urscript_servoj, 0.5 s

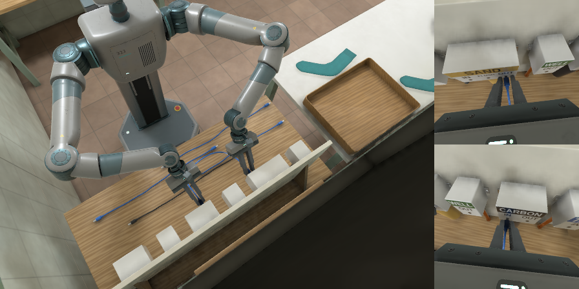R joints 93 27 -100 101 -127 65 -99, 753 -58 215, 61 13 -78, 10 -99 -9, 14. L joints 106 35 -120 104 -121 56 -91, 748 186 213, 59 -2 -81, 7 -100 7, 22. Torso joints 725. Base. Camera 990 -157 1396, -32 22 -92, 51 86 3
servoj([1.6157, 0.4631, -1.7473, 1.7541, -2.2120, 1.1388, -1.7200]) # right
rq_move(227) # right
servoj([1.8564, 0.6051, -2.0899, 1.8222, -2.1060, 0.9738, -1.5877]) # left
rq_move(210) # left
set_torso([0.725])
set_base([0.000, 0.000, 0.0000])

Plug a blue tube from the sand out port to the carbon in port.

servoj([1.6140, 0.4634, -1.7472, 1.7532, -2.2285, 1.1350, -1.7146]) # right
rq_move(255) # right
servoj([1.8522, 0.6207, -2.0900, 1.8803, -2.1479, 0.9985, -1.5387]) # left
set_base([0.000, 0.000, -0.0001])
